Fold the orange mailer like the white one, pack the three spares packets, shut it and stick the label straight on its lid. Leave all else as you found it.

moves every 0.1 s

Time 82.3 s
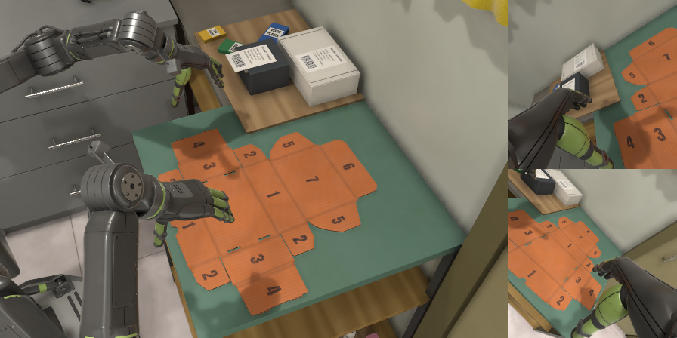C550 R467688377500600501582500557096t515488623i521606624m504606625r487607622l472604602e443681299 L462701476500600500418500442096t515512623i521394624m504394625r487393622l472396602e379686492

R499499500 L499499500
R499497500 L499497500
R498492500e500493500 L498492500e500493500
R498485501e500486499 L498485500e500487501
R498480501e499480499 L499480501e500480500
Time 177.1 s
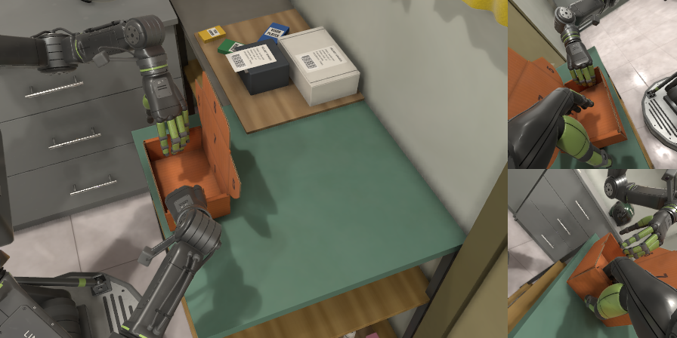C550 R460733411511594531452478585003t514540623i517558624m504558624r488557620l471557609e434705313 L442712454484599496448496585090t515507624i521403627m504399625r488400622l473402606e377696503

L506488492484479513500
L505491491483479513500
L505493492484478512500
L505494492484478512500
L504494491484479512500
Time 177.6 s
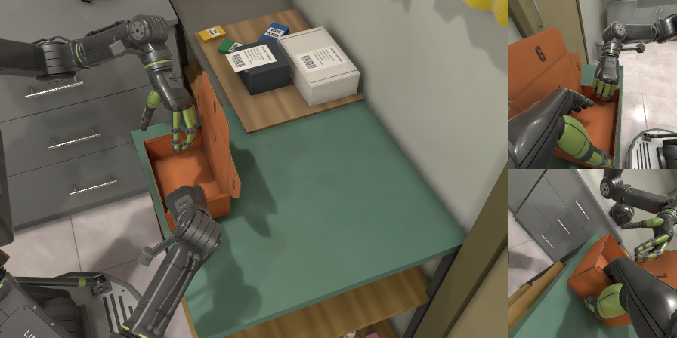C550 R460733411511594531452478585003t514540623i517558624m504558624r488557620l471557609e434705312 L445707448472586457418502558090t515507624i521403627m504400625r488400622l473402606e375700500

Ri503479491m500494498l500499500 L504494491484479512500
L504494491484479512500
L504494490483479512500
L504494488483480512500
L506495486482480511500
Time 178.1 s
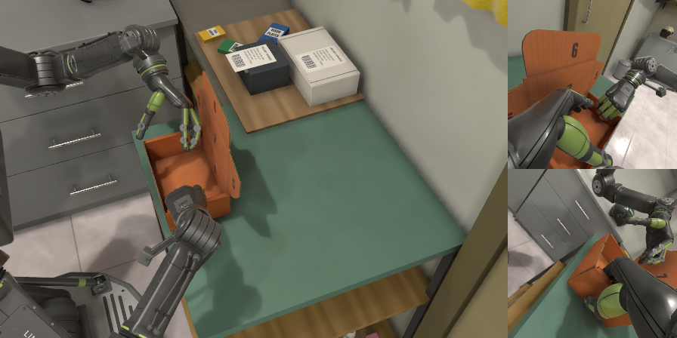C550 R460733411511594531452478585003t514539623i516558624m503558624r488557620l471557609e434705312 L447703441478560423403493522090t515507624i521403627m504400625r488400622l473402606e368706497

L508495483480480510500
L511496478479482508500
L513497474478483506500e489524467
L514497472477483505500
L514498471477483505500
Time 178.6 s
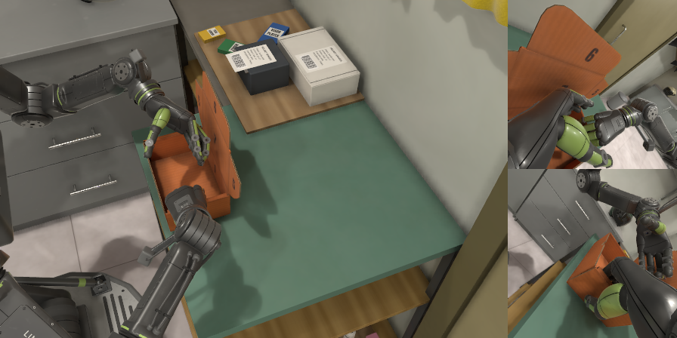C550 R460733411511594531452478585003t514539623i517558625m503558624r488557620l471557609e434705312 L455700427503522402402483494090t515507624i521403627m504400625r488400622l473402606e362718482

L515500469478484505500
L515501467480486504500e493515461
L514505468488491503500e499508475
L511509472495496501500e505503488
L506506483e504501496
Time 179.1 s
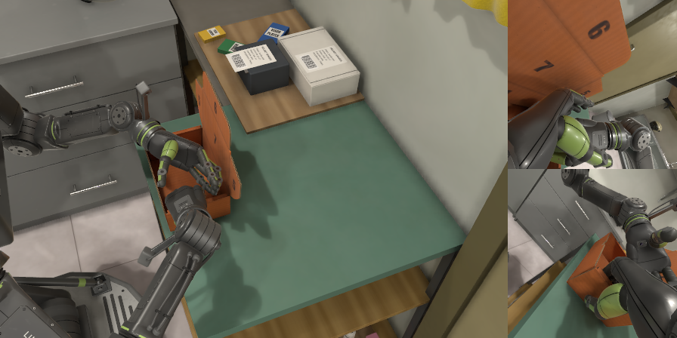C550 R460733411511594531452478585003t514539623i516558625m503558624r488557620l471557609e434705313 L463702410519498402405474482090t515507624i521403627m504400625r488400622l473402606e360724466

Rt504522491i503478490m501495498 Le502500500
hold
Ri502480491 Ll499497499
Rt503522490i499482492l499500500
Ri496485494 Ll498497499
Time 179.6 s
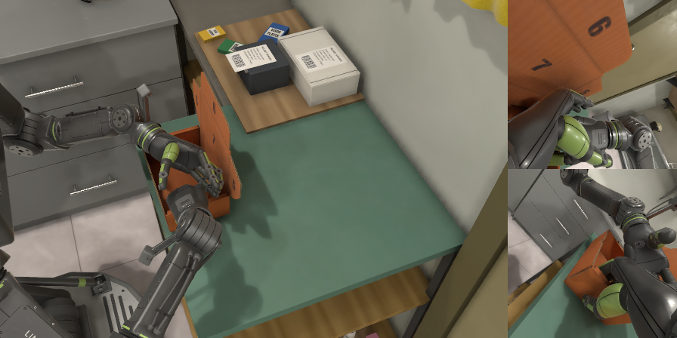C550 R461733411511594531452478585004t518539623i526558625m504557624r488556620l472557609e434705313 L463702410519498402405474482090t515507624i521403627m504400625r488400622l472399604e360724466

Rt499523490i493488495m500497499
Rt499518493i496489496l500499500 L500503499
Rt499514494i498486494m500497498l501499499 L501509498l500501500
Rt500512495l502498499 L501512497
Rt500511496i498487495m500498499 L499512498
